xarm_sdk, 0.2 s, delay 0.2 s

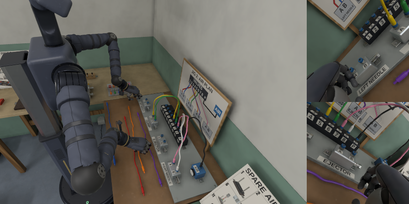R 321 -328 54, 22 -10 -97, 90 -35 24, 11, tips 18 29 106, 18 65 108, 7 44 74, -10 40 66, -21 39 60. L 441 84 81, 10 12 -99, -96 26 -6, 10, tips 17 -29 106, 17 -65 108, 6 -43 74, -10 -41 66, -21 -39 60. Base. Camera 97 -815 843, 38 68 -63, 89 -46 4
right.set_servo_cartesian([320.6, -328.0, 53.7, 165.9, 0.8, 68.4])
right.set_gripper_position(95)
right.move_thumb(17.9, 28.6, 106.4)
right.move_index(17.8, 64.9, 107.9)
right.move_middle(6.6, 43.8, 73.7)
right.move_ring(-9.9, 40.2, 65.8)
right.move_little(-21.1, 39.1, 59.9)
left.set_servo_cartesian([440.5, 83.6, 80.5, -176.3, 8.1, -104.5])
left.set_gripper_position(90)
left.move_thumb(17.4, -29.1, 106.0)
left.move_index(17.4, -65.3, 107.9)
left.move_middle(6.0, -43.3, 74.0)
left.move_ring(-9.6, -40.7, 65.6)
left.move_little(-20.9, -38.7, 59.7)
base.move(0.0, 0.0, 0.0)

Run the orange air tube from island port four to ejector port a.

right.set_servo_cartesian([296.7, -377.2, 45.8, 174.2, 10.6, 79.2])
right.set_gripper_position(99)
right.move_index(17.8, 64.8, 108.0)
right.move_middle(6.6, 43.7, 73.3)
right.move_ring(-10.0, 40.1, 65.7)
right.move_little(-21.7, 38.9, 59.2)
left.set_servo_cartesian([415.4, 89.9, 56.6, -175.9, 18.3, -102.5])
left.set_gripper_position(91)
left.move_thumb(17.6, -29.6, 106.1)
left.move_index(17.3, -65.0, 107.7)
left.move_middle(5.9, -43.4, 74.1)
left.move_ring(-9.7, -40.7, 65.3)
left.move_little(-20.6, -38.6, 59.7)
